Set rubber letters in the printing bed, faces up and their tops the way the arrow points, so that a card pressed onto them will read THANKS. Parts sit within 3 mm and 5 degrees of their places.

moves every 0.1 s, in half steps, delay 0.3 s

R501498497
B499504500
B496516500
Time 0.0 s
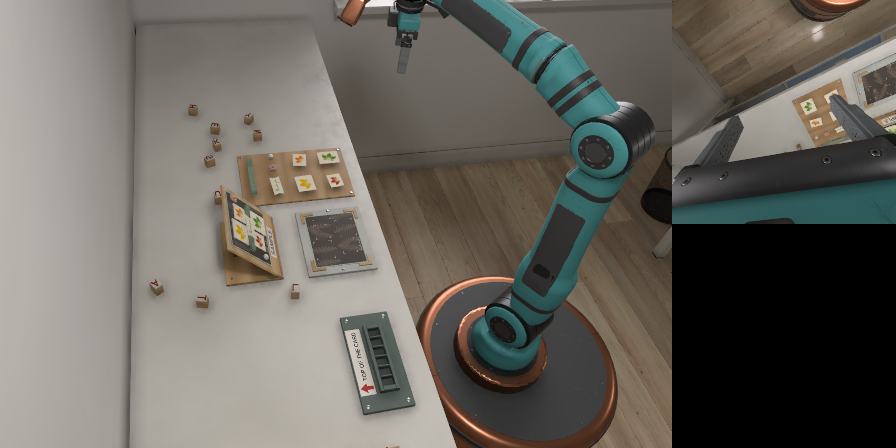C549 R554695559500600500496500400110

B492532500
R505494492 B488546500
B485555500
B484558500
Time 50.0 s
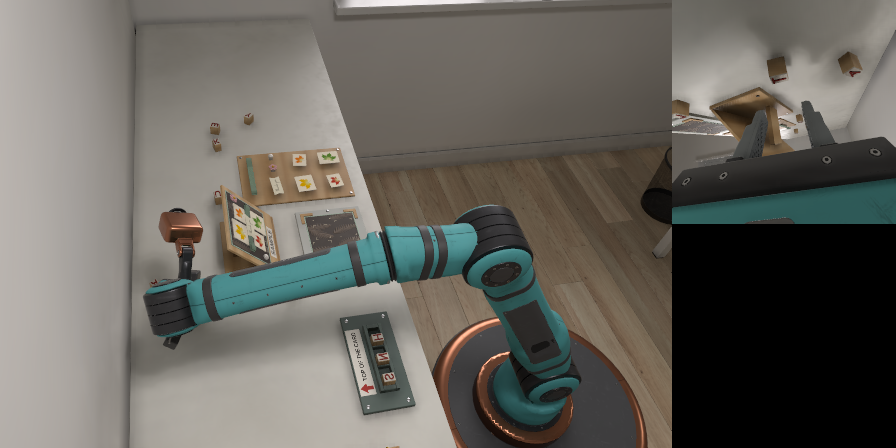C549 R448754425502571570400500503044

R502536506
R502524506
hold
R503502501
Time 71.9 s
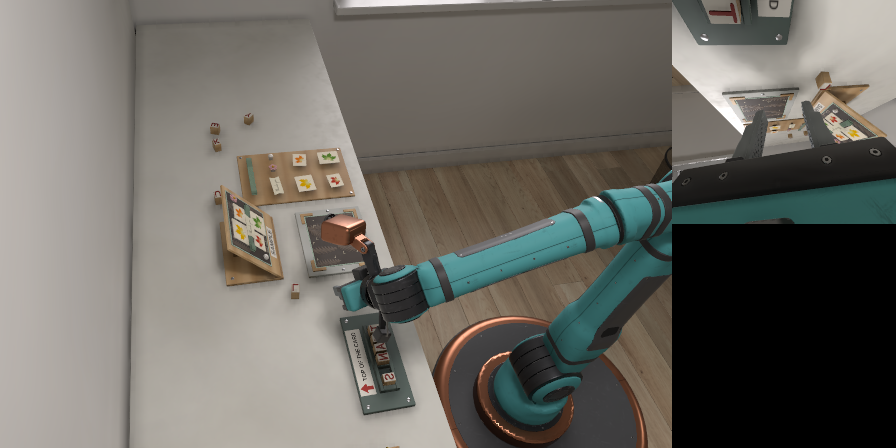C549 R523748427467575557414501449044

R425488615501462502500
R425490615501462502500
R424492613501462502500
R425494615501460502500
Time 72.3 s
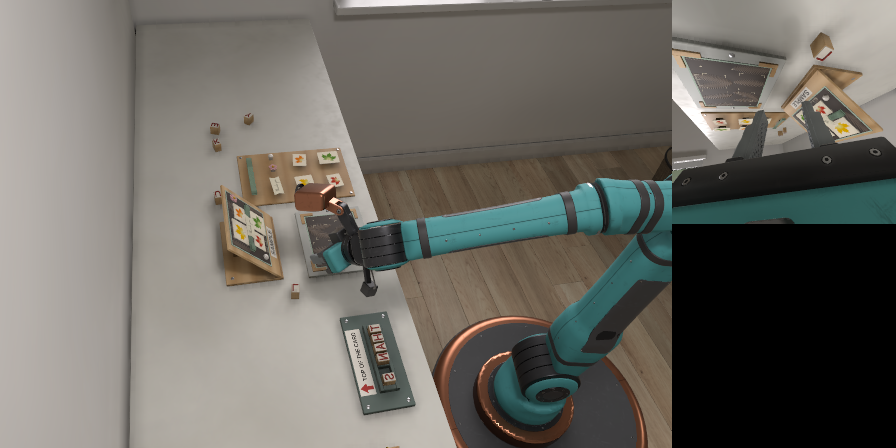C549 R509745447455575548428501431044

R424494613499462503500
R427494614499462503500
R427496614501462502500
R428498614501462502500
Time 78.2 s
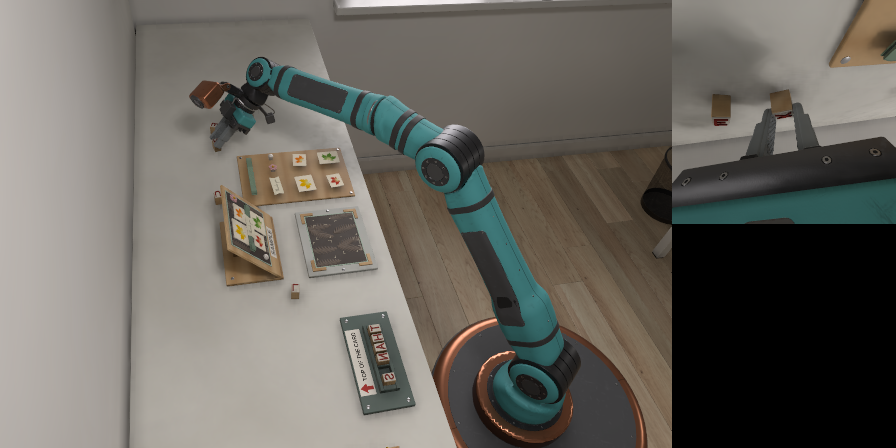C549 R437766551441575470545500411023

R516414475500514500500
R530408450502522499500
R547414424503530501500
R559430404503532501500
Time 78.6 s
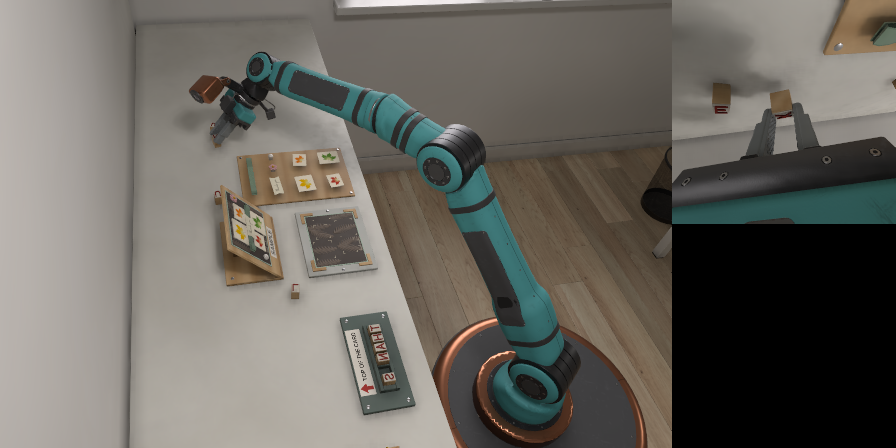C549 R437761551441575471544500410023

R566446395500534500500
R569458390500534500500
R570464387500536500500
R572468386500536500500
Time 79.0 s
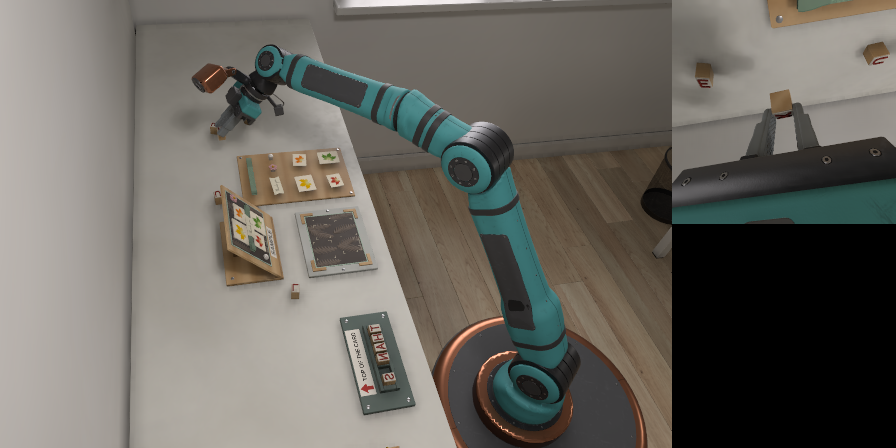C549 R444747540437575481530500404023

R573472386500536500500
R573476386499534498500
R573480384499534498500
R573482386502534499500
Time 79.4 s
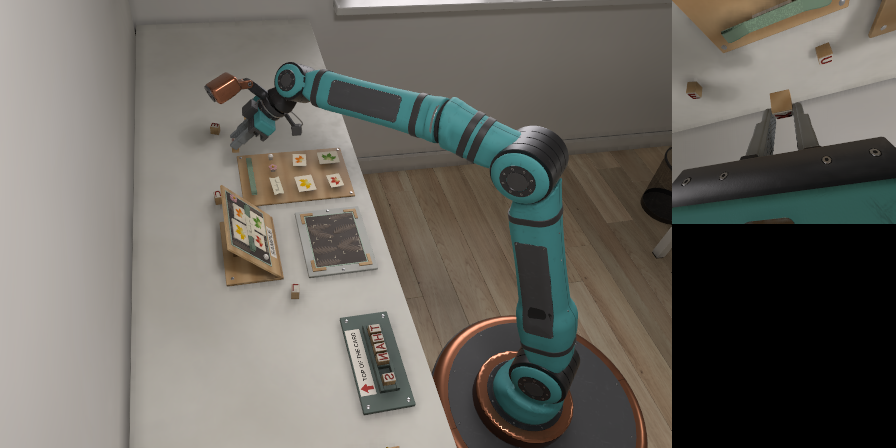C549 R455740522434575494509500400023

R575484385502536499500
R575486385500534500500
R575488385500534500500
R575490385500534500500
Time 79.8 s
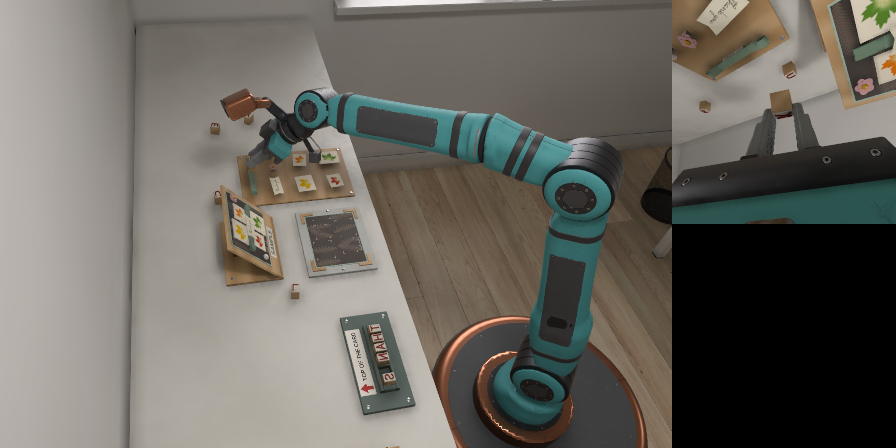C549 R468737502435575508488500401023

R575492385500536500500
R577494384500536500500
R577498384499536498500
R577498384499536498500
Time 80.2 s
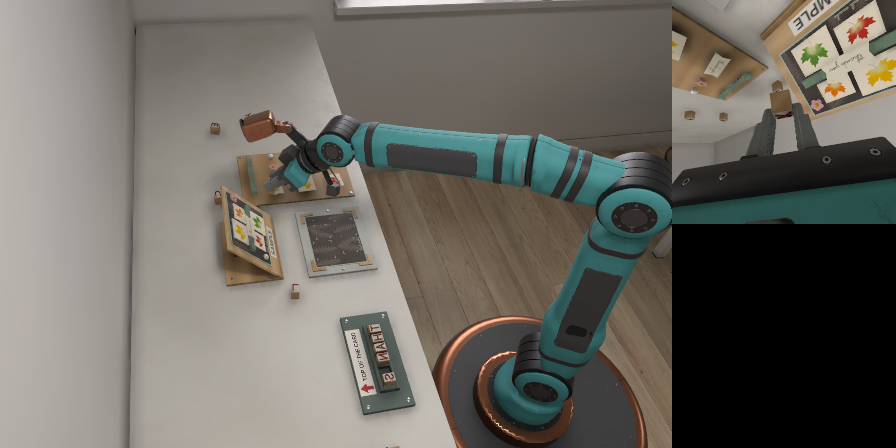C549 R481736483438575522468500405023

R575500385497536499500
R575502385498536501500
R575504385500536500500
R577504384500536500500
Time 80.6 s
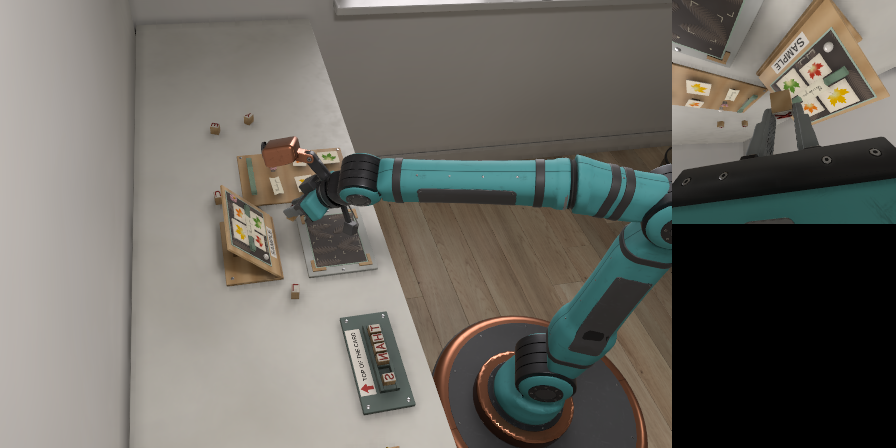C549 R494735463444575534448501414023

R577506384499536498500
R577510384499536498500
R577512384499536498500
R577514384497536499500
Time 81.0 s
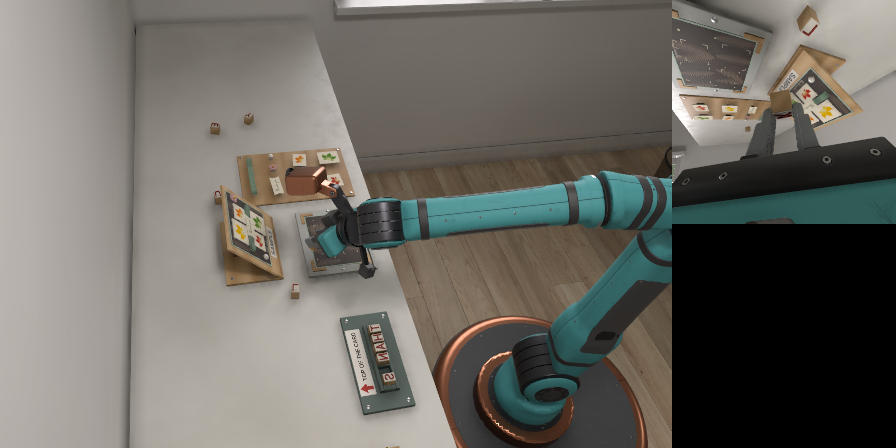C549 R507736443452575546431500427023

R579516383497536499500
R579520383497536499500
R579524383499536496500
R577530384499536496500
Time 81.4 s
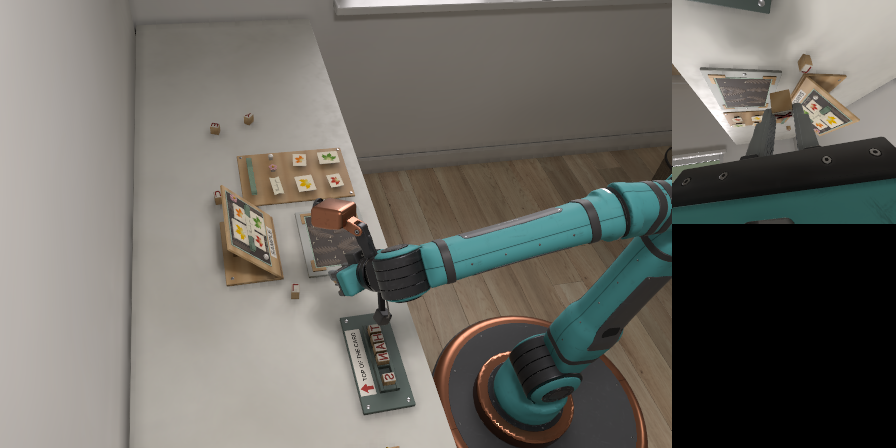C549 R520738424462574555418500443023

R573538390499534496500
R567548401499532496500
R553556421497526497500
R536564449497520497500
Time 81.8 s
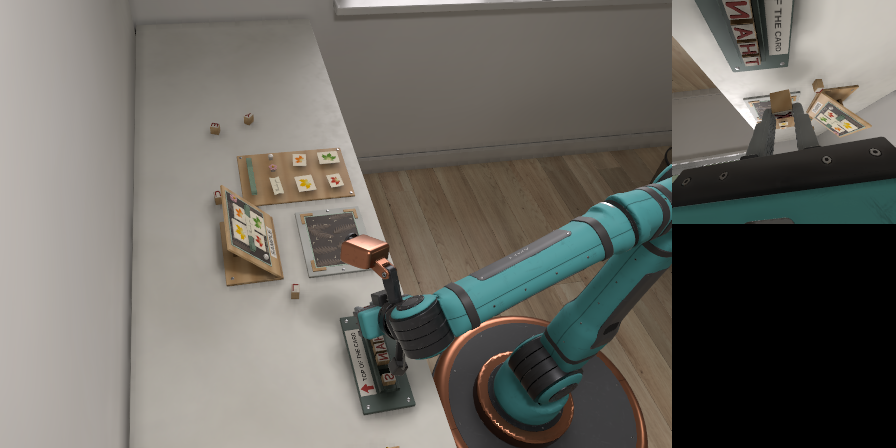C549 R534742404474575561408499462023

R520560473
R509546490
R503528497
hold
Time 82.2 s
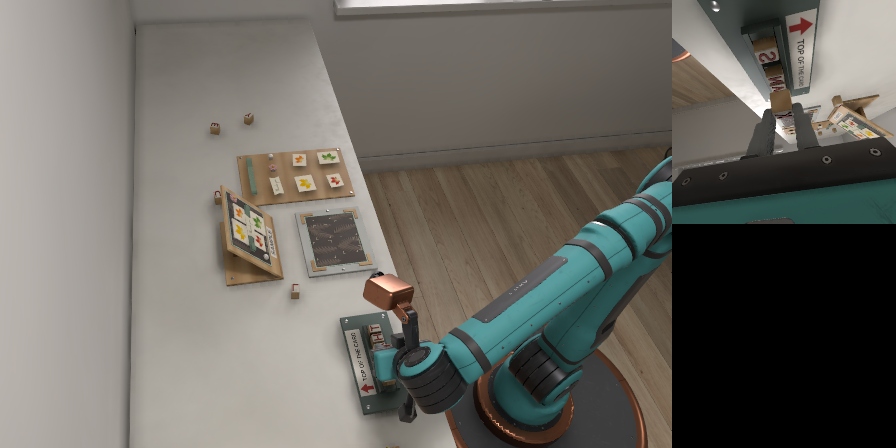C549 R544750389484575564403500477023

R503504501500500500500
hold
hold
hold
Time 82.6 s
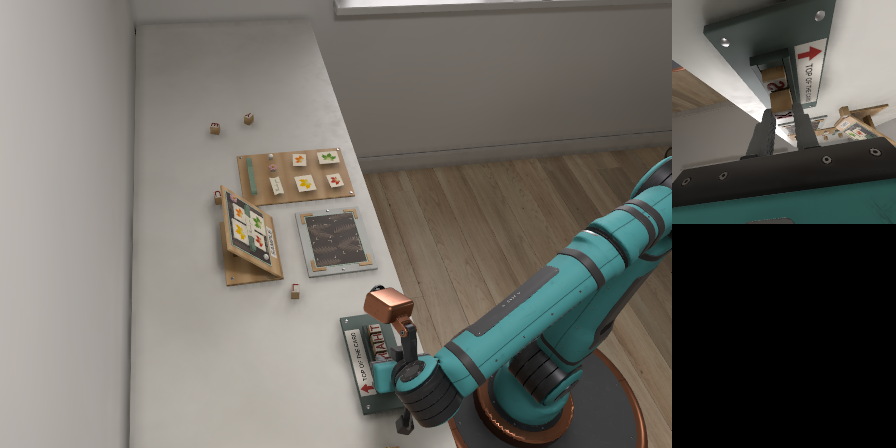C549 R544757388486575564402500479023

hold
hold
R501498504
R501500504
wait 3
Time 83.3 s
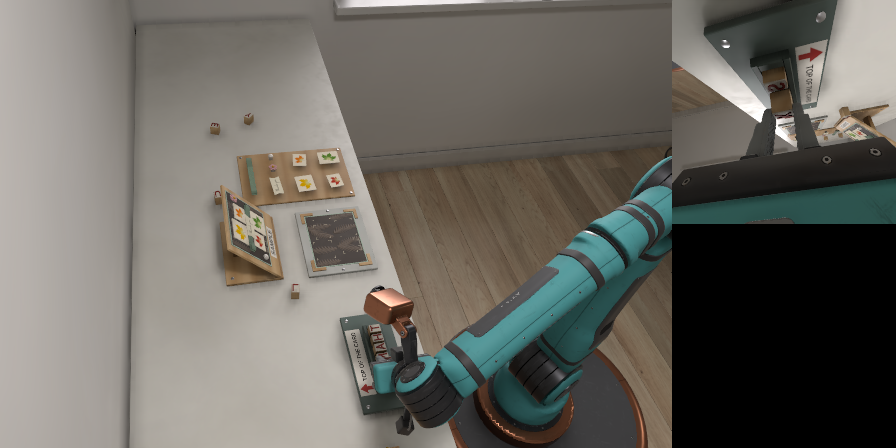C549 R545757388486575564402500479023

hold
R501500502
R503504501
R503508501
R503510501
R501510502
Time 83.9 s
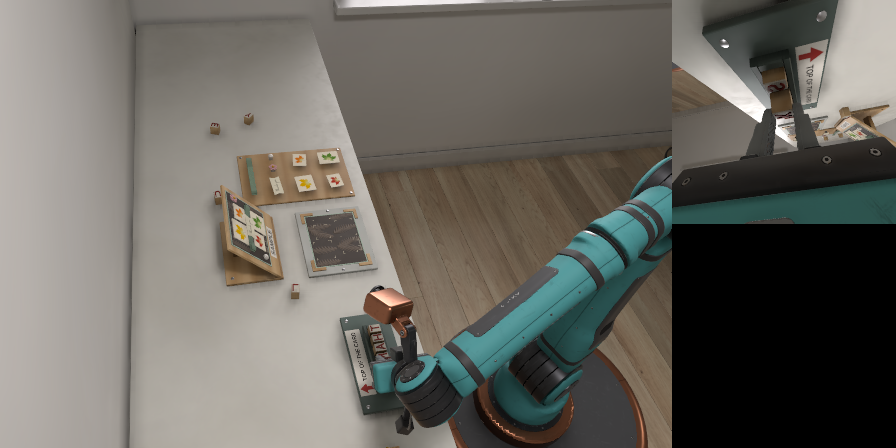C549 R544758388486575564402500479023

R501512502
R503512501
R503512501
R503512501
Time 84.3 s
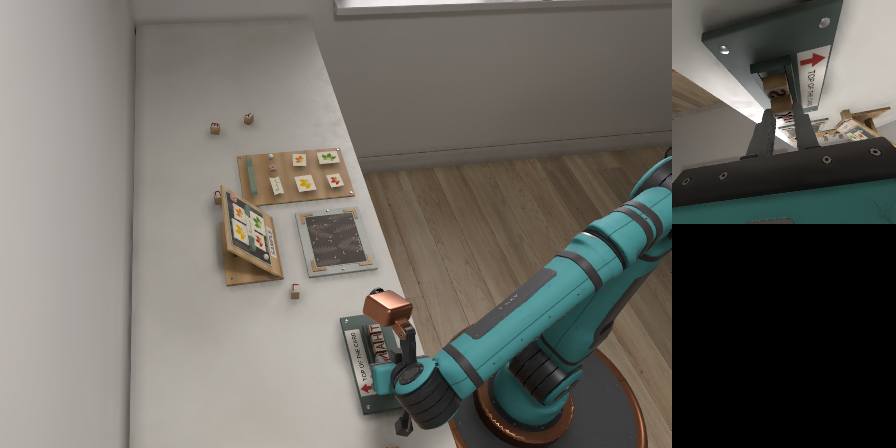C549 R545759389486575564402500479023

R503514501
R501514502
hold
hold
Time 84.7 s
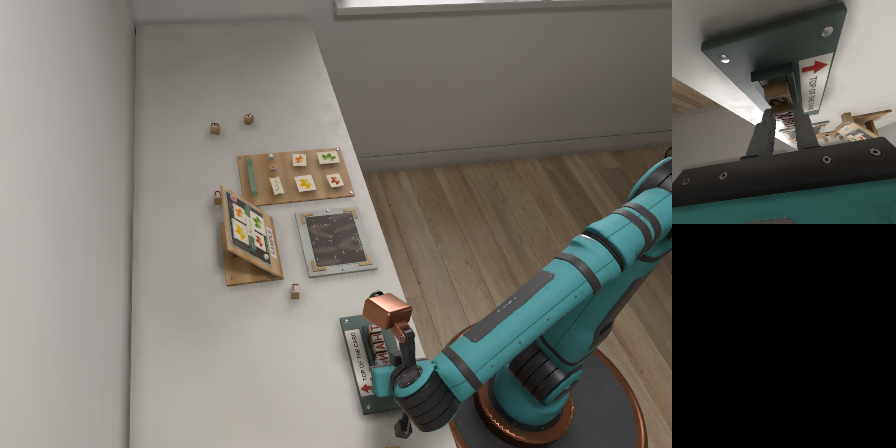C549 R545762388486575564402500479023

hold
R503498501500500500521
hold
hold
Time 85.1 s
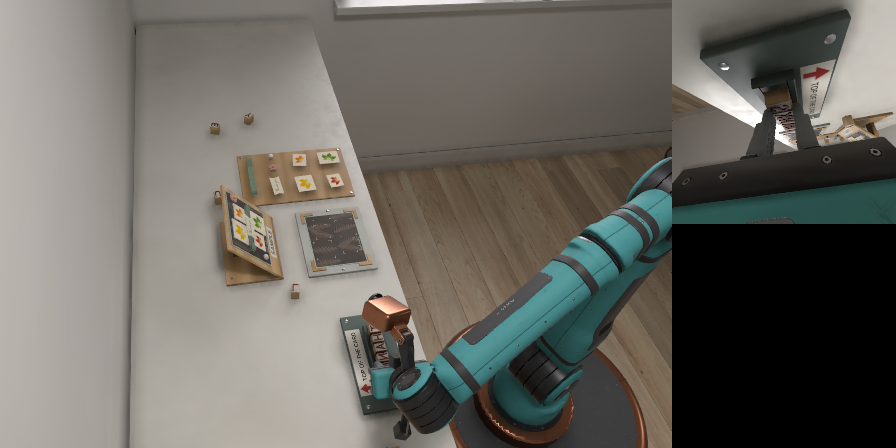C549 R545764388486575564402500479023

R501498502
R501496502
R501486502
R502472499
R503444497
R505420490500500500540
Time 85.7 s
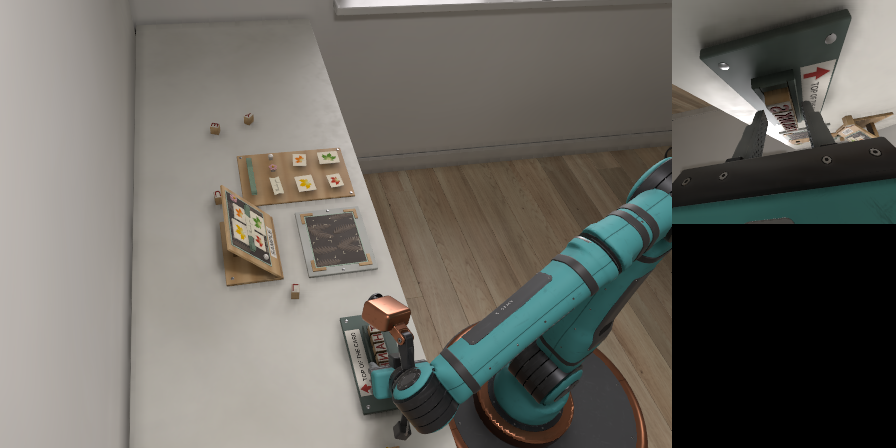C549 R545764389487575564402501479044

R506402483500500500540
R508400476500500500540
R508414471501500502532
R507432469
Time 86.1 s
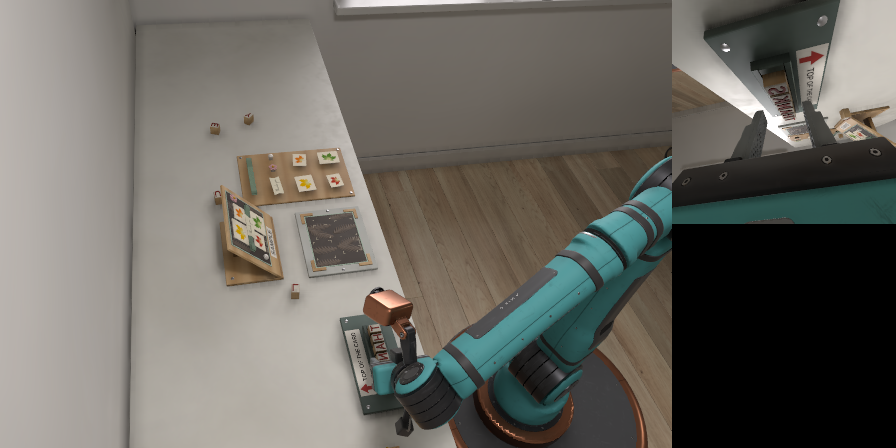C549 R545756388487575564402500479056

R507454474
R506470483
R503484492
hold
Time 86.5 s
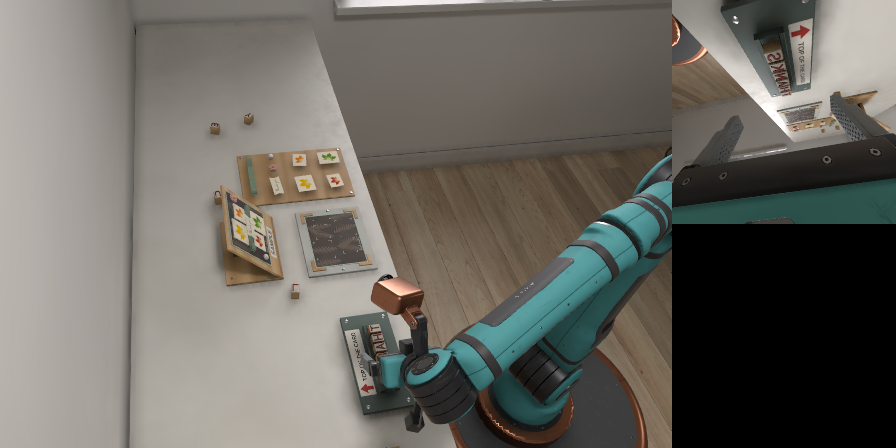C549 R546741383486575564402500479110

hold
hold
R503498501
hold
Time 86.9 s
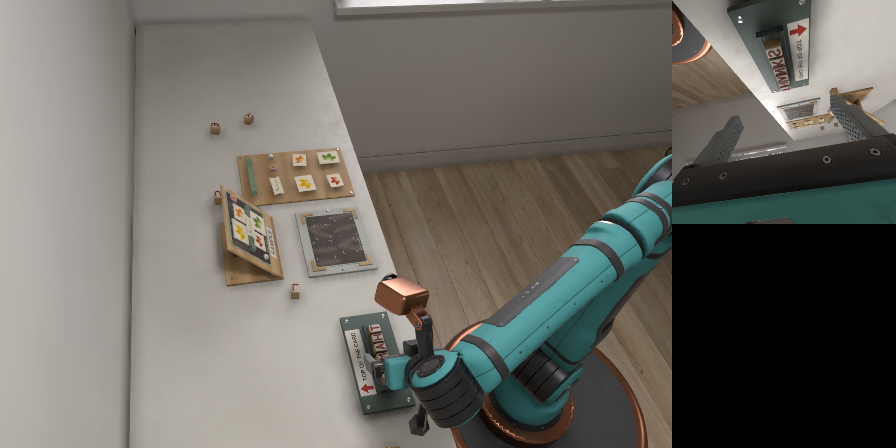C549 R546737380486575565402500479110

hold
hold
hold
hold
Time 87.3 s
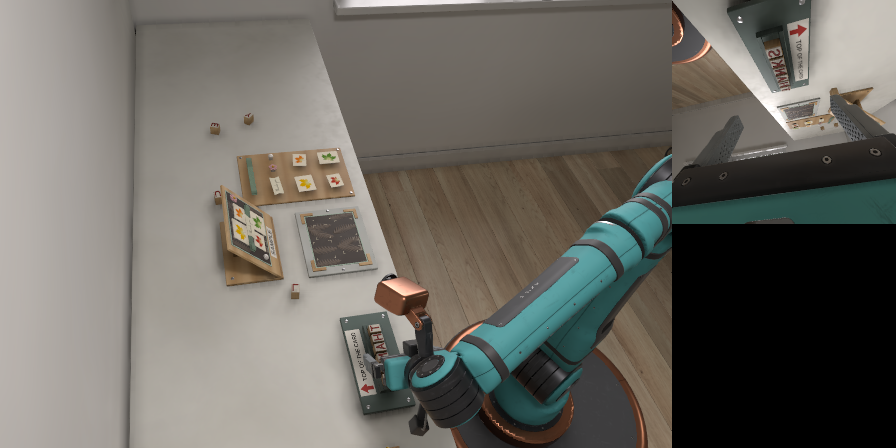C549 R546738380486575565402500479110

hold
hold
hold
hold
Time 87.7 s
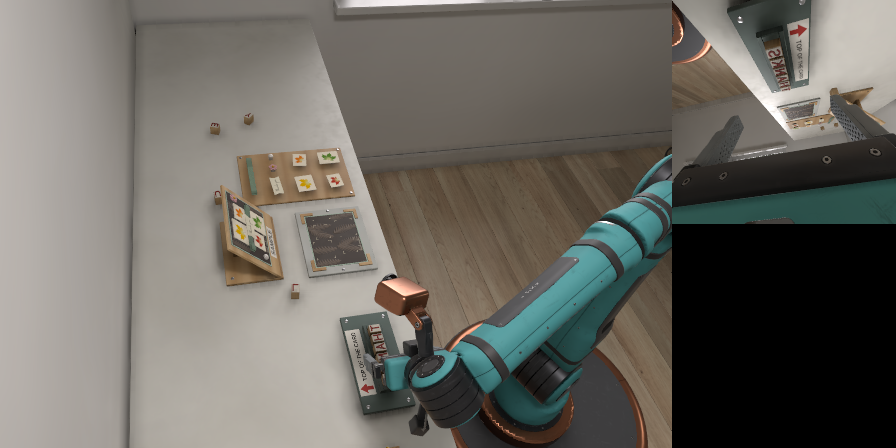C549 R546738380486575565402500479110

done
